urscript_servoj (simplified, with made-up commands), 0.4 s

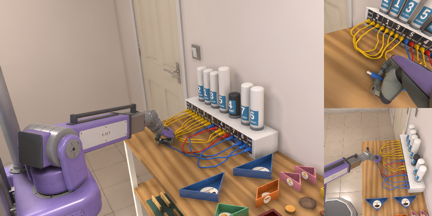R joints -36 74 92 -9 -40 45, 585 395 -4, -11 27 -96, 99 4 -10, 0, tips 18 36 104, 19 57 103, 7 33 81, -8 30 73, -17 31 64. Torso joints 707. Base. Camera 21 -888 767, 38 84 -38, 89 -45 -11
servoj([-0.6238, 1.2846, 0.092, -0.1615, -0.6964, 0.7821])
rq_move(255)
set_thumb([0.018, 0.036, 0.104])
set_index([0.019, 0.057, 0.103])
set_middle([0.007, 0.033, 0.081])
set_ring([-0.008, 0.030, 0.073])
set_little([-0.017, 0.031, 0.064])
set_torso([0.707])
set_base([0.000, 0.000, 0.0000])

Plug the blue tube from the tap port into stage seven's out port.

servoj([-0.6234, 1.2890, 0.091, -0.1603, -0.7009, 0.7803])
set_thumb([0.020, 0.054, 0.091])
set_index([0.023, 0.041, 0.092])
set_middle([0.007, 0.032, 0.075])
set_ring([-0.008, 0.028, 0.067])
set_little([-0.016, 0.030, 0.058])
set_base([0.000, 0.000, 0.0001])
